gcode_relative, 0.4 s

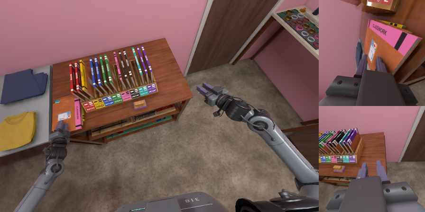R 497 -273 256, 84 33 -43, 37 -93 0, 28. L 457 579 63, 89 27 -36, -35 -10 -93, 27. Base. Camera 216 -8 789, 36 -5 -93, -14 -99 0

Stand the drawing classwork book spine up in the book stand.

T2 G91 G1 X-34.3 Y-26.1 Z15.2 A1.1 B-2.3 C-0.1 S27.7
